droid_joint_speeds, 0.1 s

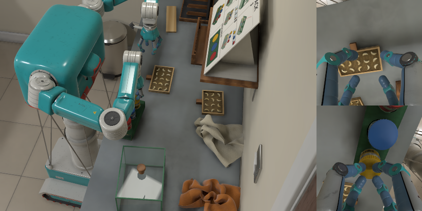R joints 84 33 -61 116 91 -100 -52, 342 -54 111, 0 0 -100, -87 49 0, 19, tips 0 -17 123, 16 0 123, 0 16 123, -16 0 123. L joints 85 68 -61 130 -75 94 -149, 338 215 150, -1 0 -100, -63 77 0, 52, tips 0 33 123, 33 0 123, 0 -33 123, -33 0 123. Torso joints 401. Base. Camera 731 -1151 1419, -16 62 -76, 97 25 0

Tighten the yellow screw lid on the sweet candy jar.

[0.30, 0.15, -0.31, 0.00, 0.21, 0.34, -1.99, 0.84, 0.000, 0.000, 0.000, 0.000, 0.000, 0.000, 0.000, 0.000, 0.000, 0.000, 0.000, 0.000, 0.02, 0.01, 0.01, 0.00, 0.03, 0.01, 0.00, 0.59, 0.000, 0.000, 0.000, 0.000, 0.000, 0.000, 0.000, 0.000, 0.000, 0.000, 0.000, 0.000, -0.009, 0.000, 0.000, 0.00]
